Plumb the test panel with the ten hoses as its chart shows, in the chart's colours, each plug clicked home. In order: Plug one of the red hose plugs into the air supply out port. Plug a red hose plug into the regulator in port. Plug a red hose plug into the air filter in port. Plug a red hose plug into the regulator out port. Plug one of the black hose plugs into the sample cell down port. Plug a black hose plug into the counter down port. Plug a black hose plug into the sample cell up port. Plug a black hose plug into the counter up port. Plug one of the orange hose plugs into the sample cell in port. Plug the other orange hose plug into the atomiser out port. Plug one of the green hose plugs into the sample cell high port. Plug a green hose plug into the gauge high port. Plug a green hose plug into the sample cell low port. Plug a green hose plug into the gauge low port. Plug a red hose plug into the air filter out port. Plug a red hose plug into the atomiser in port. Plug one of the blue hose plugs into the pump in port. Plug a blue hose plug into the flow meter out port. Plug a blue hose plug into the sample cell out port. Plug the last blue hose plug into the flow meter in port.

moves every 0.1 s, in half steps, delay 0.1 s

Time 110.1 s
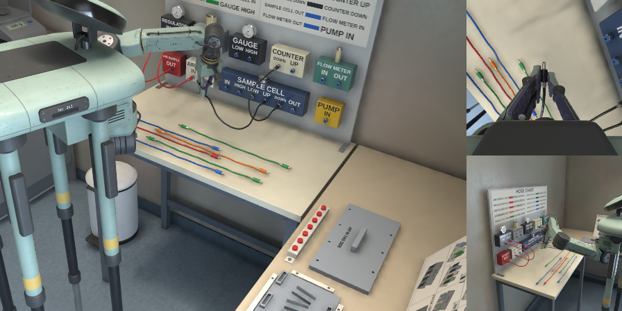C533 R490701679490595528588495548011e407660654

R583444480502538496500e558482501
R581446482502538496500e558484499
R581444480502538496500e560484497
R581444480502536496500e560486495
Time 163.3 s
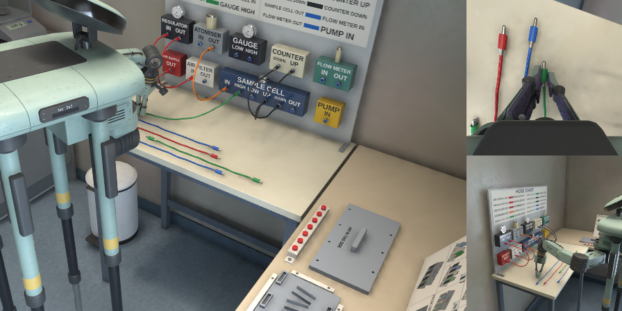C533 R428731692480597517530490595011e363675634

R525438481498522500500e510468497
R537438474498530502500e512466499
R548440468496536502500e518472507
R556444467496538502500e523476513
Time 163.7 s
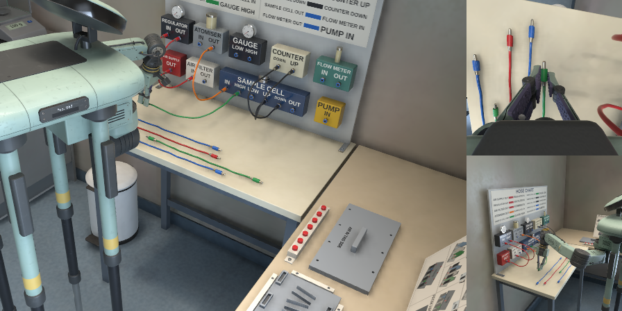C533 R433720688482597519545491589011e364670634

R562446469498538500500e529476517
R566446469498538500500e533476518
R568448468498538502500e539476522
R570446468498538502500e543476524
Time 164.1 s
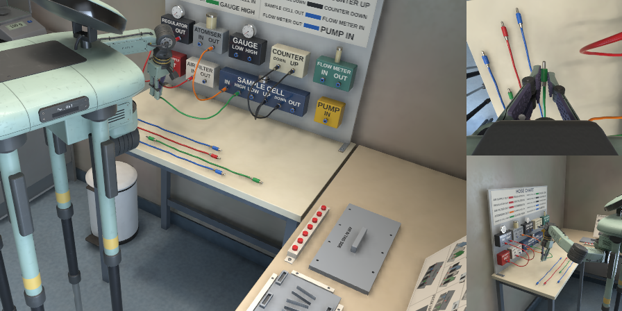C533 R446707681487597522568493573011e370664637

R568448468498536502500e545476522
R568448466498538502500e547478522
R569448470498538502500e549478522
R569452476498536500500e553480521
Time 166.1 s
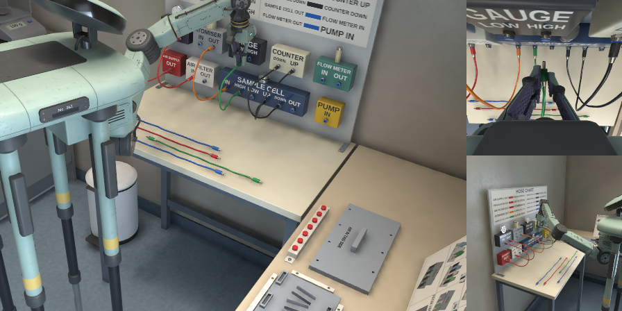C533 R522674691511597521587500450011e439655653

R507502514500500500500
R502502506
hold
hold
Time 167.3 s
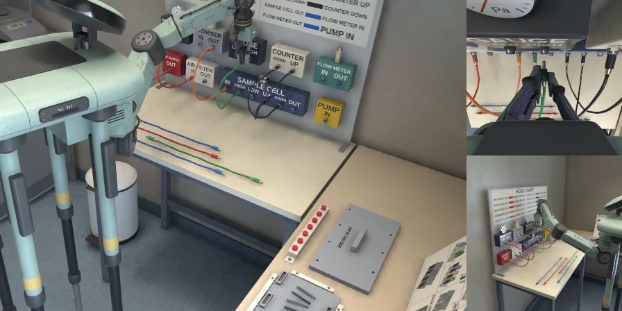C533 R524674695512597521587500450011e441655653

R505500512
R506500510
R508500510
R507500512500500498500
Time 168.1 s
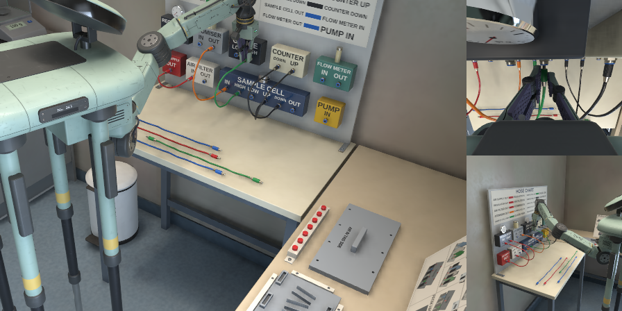C533 R526674699512597519585500448011e446656652

R516506531
R514506529508500496500
R513506527
hold
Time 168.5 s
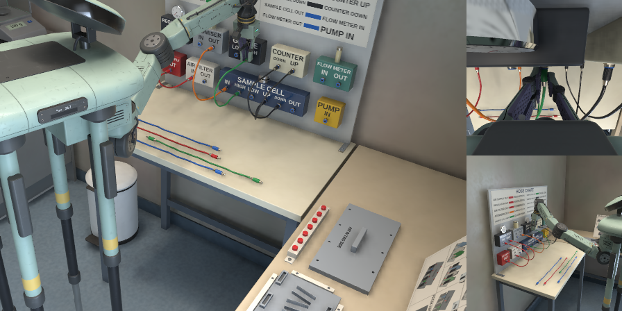C533 R527674700512597520585500448011e449656652

hold
R509506520508498494500
R505504510506498496500e484494503
R500502502502500498500e486492501
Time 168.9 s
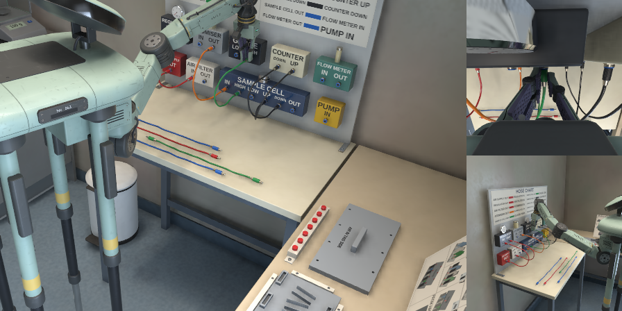C533 R527673700512597520585500448011e448656652

R498500496500500500500
R496500496
hold
hold
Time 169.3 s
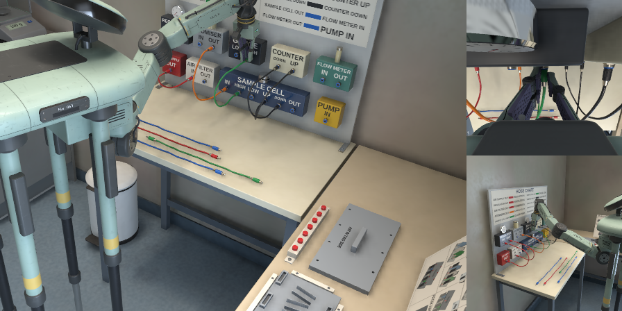C533 R527674700513597521585500448011e446655652

R498500498498500500510
R498500498498500500509
R500500500
hold
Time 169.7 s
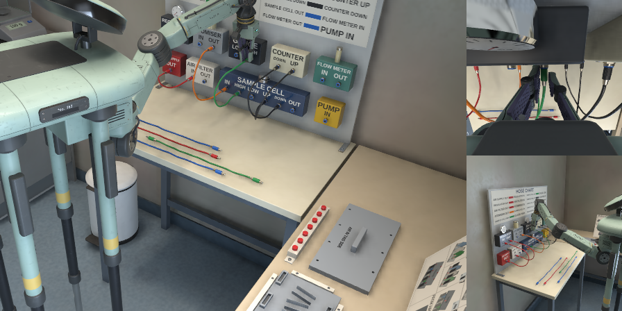C533 R527673700513597520585499448018e446655652

hold
hold
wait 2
R498496498
R496490494
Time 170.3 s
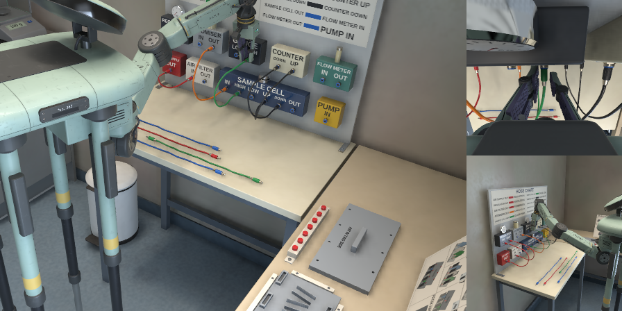C533 R527674700513597520585499448020e447655652

R492482490500498500500
R487478487500494500500
R477480481500488500500
R467486478500482500500
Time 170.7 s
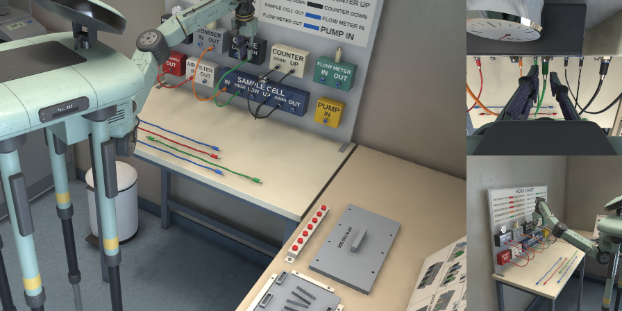C533 R524670697512597520587499451020e445653652

R457494476500474500500
R447504475500468500500e442490503
R443514473500464500500e434492501
R440522469500464500500
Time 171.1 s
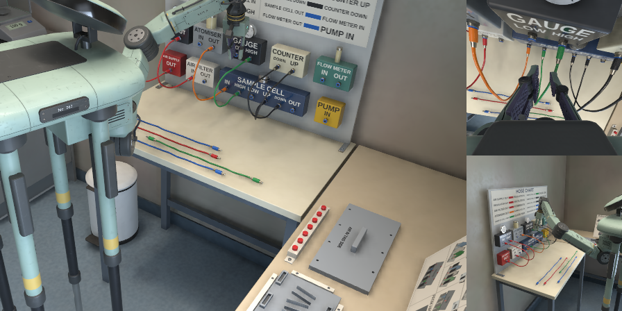C533 R513670691507597524596499474020e431651652

R440534465498466500500
R438546463498464500500
R436550461500464500500e430508498
R436554459500464500500e432506493
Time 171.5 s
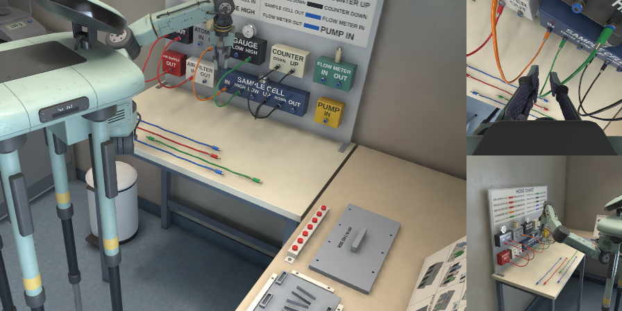C533 R501677684502597525600499497020e420653653

R436554457498464500500e436510493
R436554457498464500500e439510491
R434556457498464502500e439510489
R434556457498464502500e443510487
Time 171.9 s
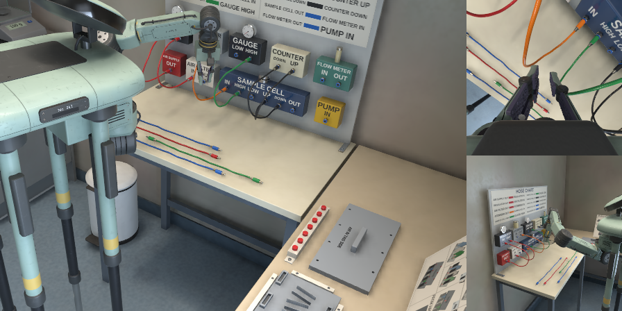C533 R487689675495597526597498524020e405655651

R434556457498464500500e443512485
R434556457498464500500e443510481
R436552459500464500500
R436554457500464502500
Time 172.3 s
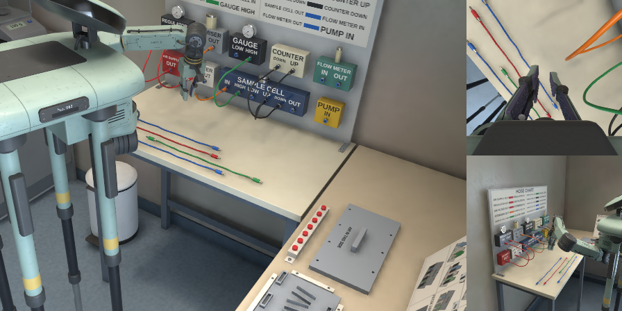C533 R472701666489597524587498549020e392657648

R436554455498464502500
R438554457498464500500
R438552459500464502500
R436552459500464502500e452502466
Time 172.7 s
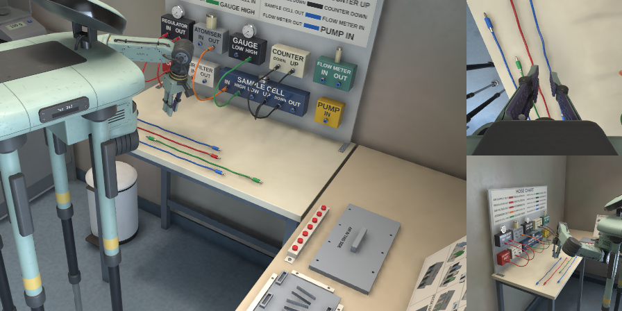C533 R458713656482596520571498571020e380660643

R444546461500468502500
R452536466500474504500
R469524478498482504500
R481514485498488502500
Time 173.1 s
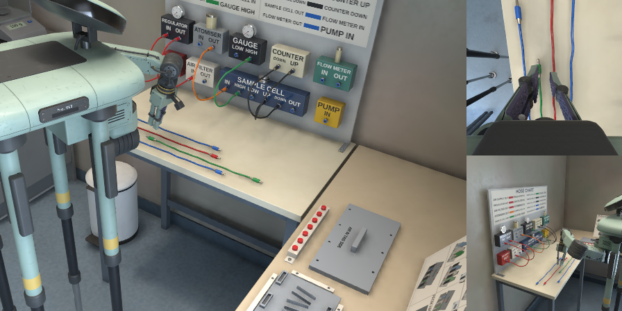C533 R447723648476596516553499585020e372660636

R492506492
hold
hold
hold
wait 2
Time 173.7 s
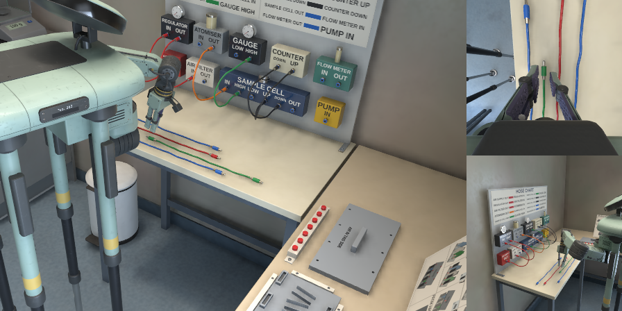C533 R445724647475596515550500586020e370660635

hold
R500508500
R498518500
R498530500
R496538502
R496536500500500502500
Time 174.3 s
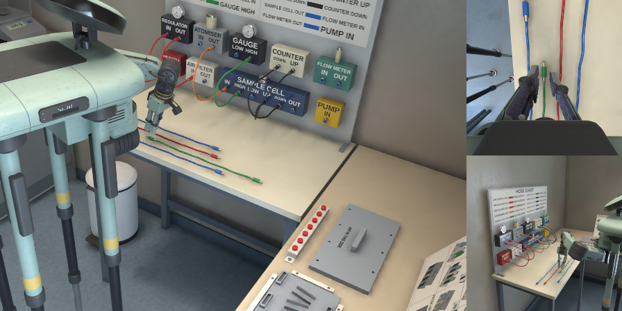C533 R445727647475596515550500586020e370662636

R498526500
R500520500
R500518500
R500514500
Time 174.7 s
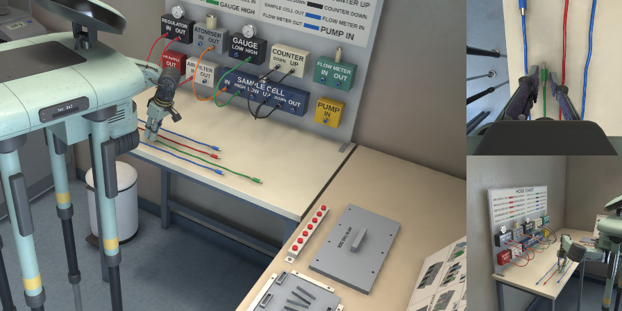C533 R444734647474596515550500587020e370665637

R500510500
hold
R500502500500500500480
R500504500
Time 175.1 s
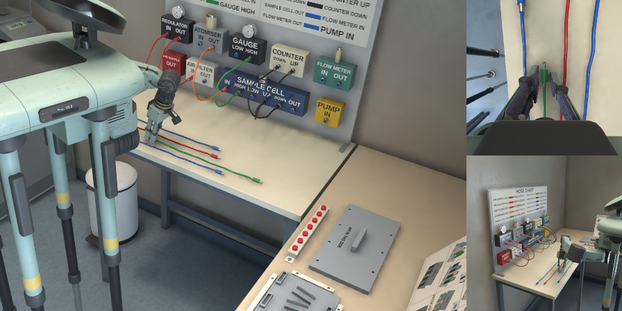C533 R444736647474596515550500587020e371665638

hold
R502504502
hold
hold
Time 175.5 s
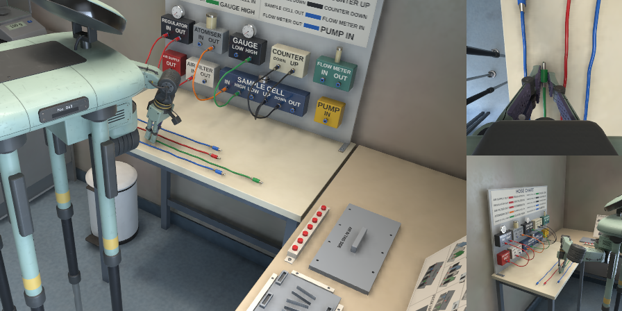C533 R444736647474596514550501587012e371666638

hold
hold
hold
hold
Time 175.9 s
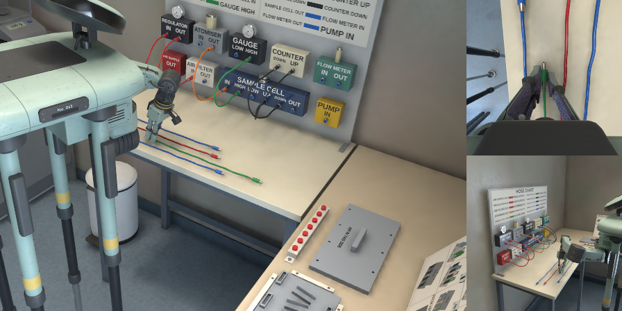C533 R444736647474596514550501587012e371665638

R500496502
R502486502
R504472500500502500500
R510462499500506500500
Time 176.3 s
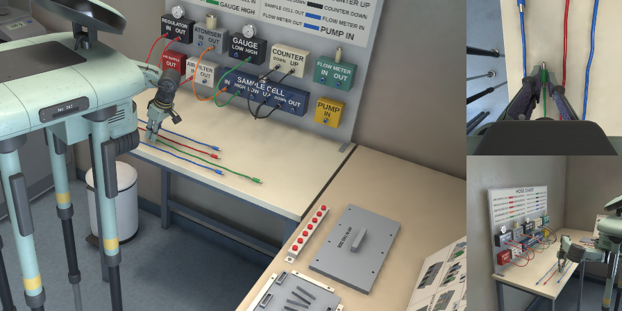C533 R445735647474596515550500587011e371665638

R522458499500514500500e514478501
R536460498500522500500e527478511
R550464497500530500500
R558470499498534500500
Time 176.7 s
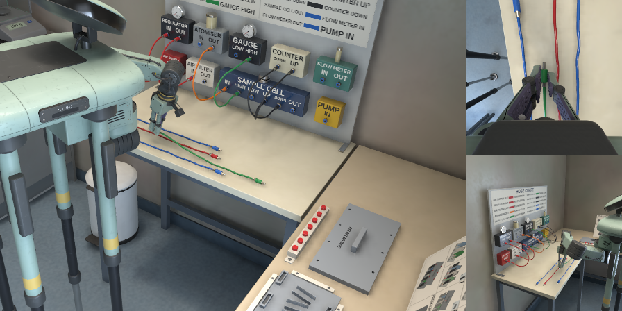C533 R451725647477596518561500579011e376660640

R566474503498536500500
R572476504500538500500
R580476506500538500500
R583476508500536500500
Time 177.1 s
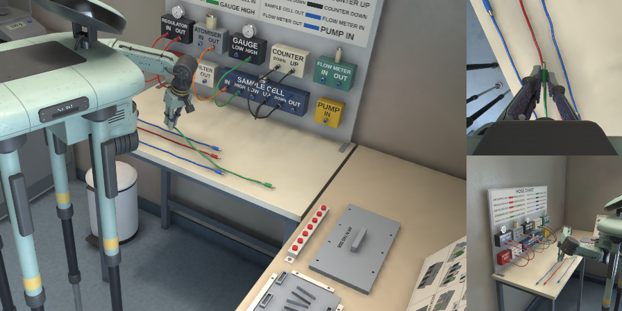C533 R466719647482596523581501559011e390659648

R585476510500536500500e569490527
R587476510500538500500e571492522
R585478510500538500500e569496519
R589478512500538500500
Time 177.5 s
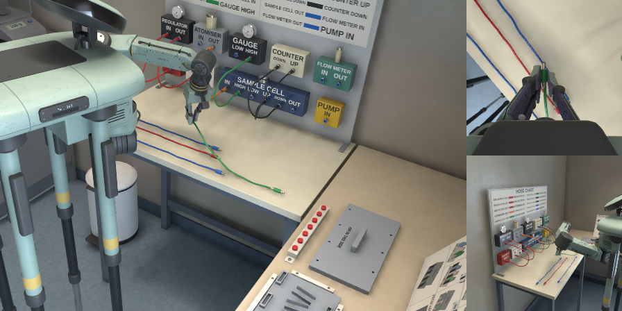C533 R482714649487596526592502538011e402657652

R589476512500538500500
R585478512500538502500
R581480516500536502500
R575486524500536504500e558502505
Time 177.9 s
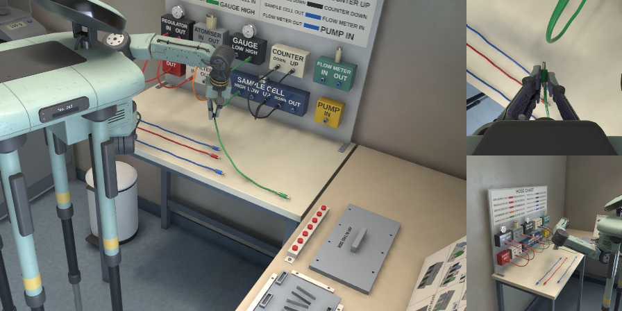C533 R501709652493596529599504510011e418658655

R564494543500536506500e548506504
R553504557503536510500e542512504
R544512572505534512500e536518506
R536516580505534514500e534516504
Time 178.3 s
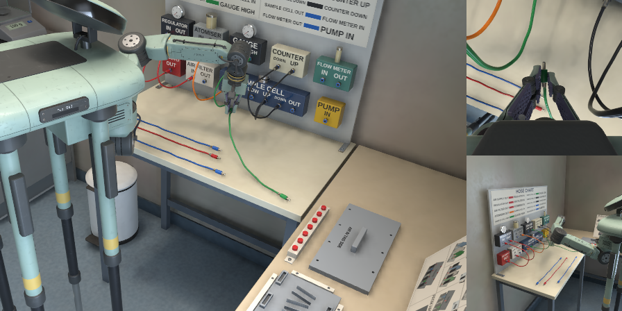C533 R516708660496595530598510483011e430659656

R532516582507534514500e532516504
R532516580509532514500e532514502
R532514572507526512500e532510500
R527510565506518508500e528510499
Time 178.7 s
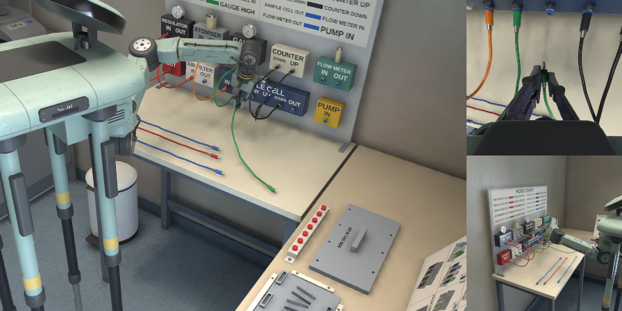C533 R525712679493593535588522458011e440663657

R523506551504510504500e522508499
R518504539502506502500
R511500525
R505500514
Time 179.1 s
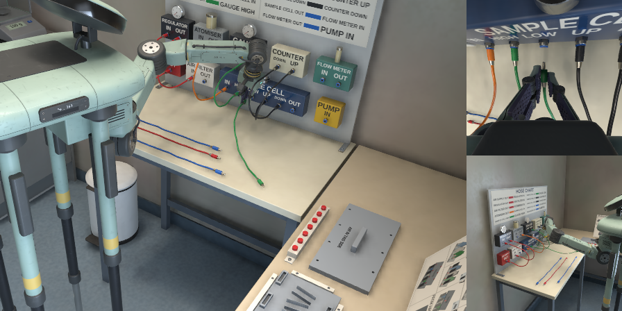C533 R529713689493593537584526452011e444665657

hold
hold
hold
R500500500
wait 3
R502500504
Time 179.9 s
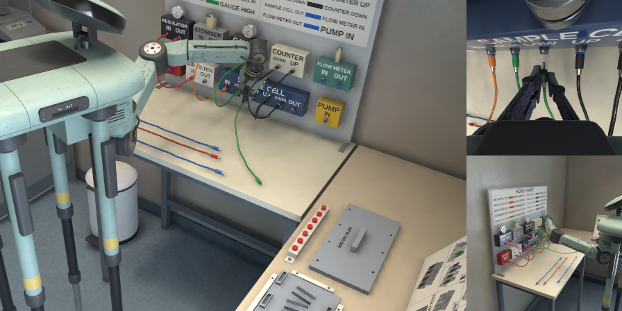C533 R530713690493592538584526452011e445665657

R504500506498502500500
R506500508
R507500512498502500500
R507500512
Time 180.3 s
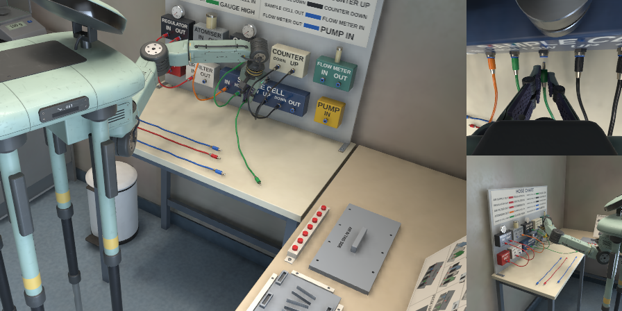C533 R531713692493593537583525451011e446666657

R507500512
R509500516
R509500518502500500500
R511502523504502498500
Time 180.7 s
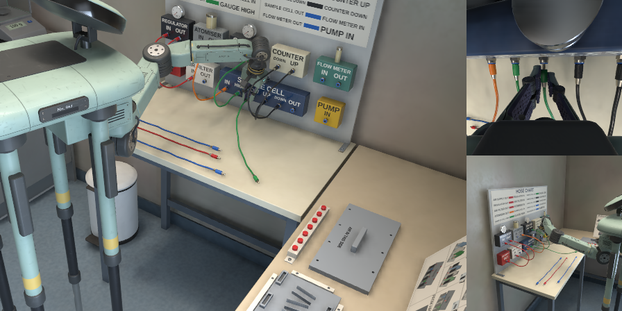C533 R532713694493593536583525450011e448666657

R514504531508502496500
R514504531
R516504533508500494500
R514504533
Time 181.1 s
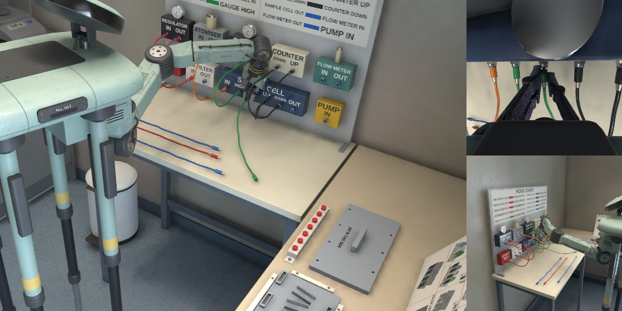C533 R533713696493593536583526450011e450667656

hold
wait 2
R507502520508502496500
R505502510506500498500e494492498
R500500502502500498500
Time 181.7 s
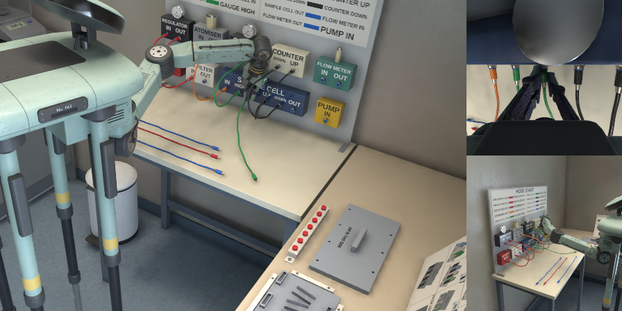C533 R533713696493593536583526450011e450668657

R498500496
R498500494500500500500
hold
hold
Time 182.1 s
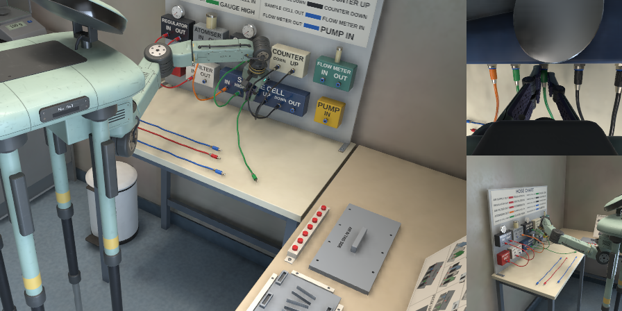C533 R533713696494593537583526450011e449667657

R498500498498500502510
R500500498498500500508
hold
hold
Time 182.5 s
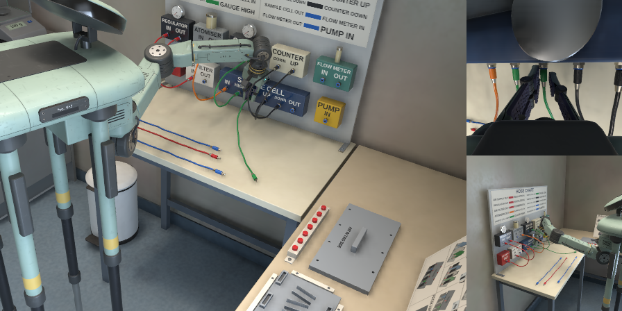C533 R533713696494593537583525450020e449667657

hold
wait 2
R498496498
R498490494
R497480484500502500500
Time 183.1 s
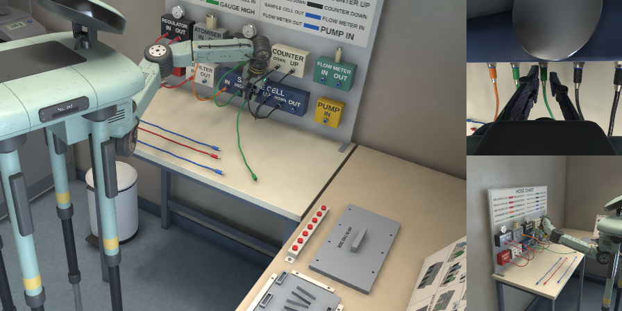C533 R533712696494593536583525450020e449667657

R495472474500504500500
R488464463500510500500
R483458447498518498500e462474498
R475456435496526498500e450470497
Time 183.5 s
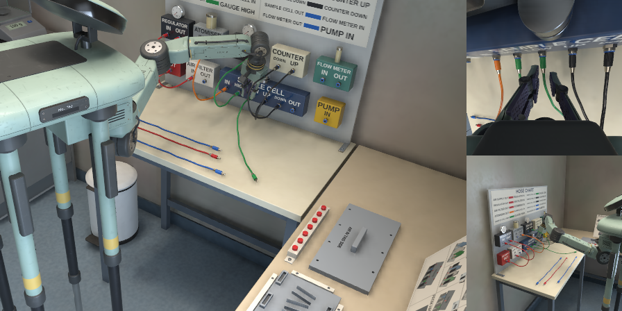C533 R531705689496593537580525445020e446664656

R472454427496532498500e444474497
R470452419496536498500e442476497
R468454420494536498500
R468454420494536498500
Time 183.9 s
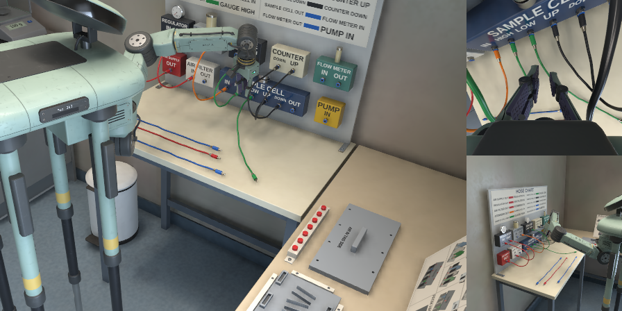C533 R524694670508594534562522425020e431657655

R470456419494536498500
R476466423494536498500e468498500
R482480431494536498500e476504501
R491500440494536500500e484514507
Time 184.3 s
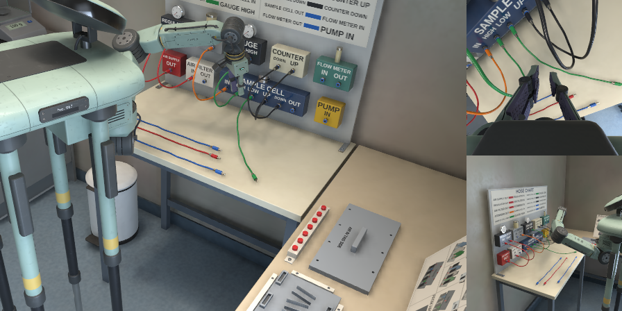C533 R519687656517594528543519412020e425656655

R499514446494538500500e493524510
R504524452494536500500e497532514
R506530454494536500500e501534514
R508530454494536498500e503534514
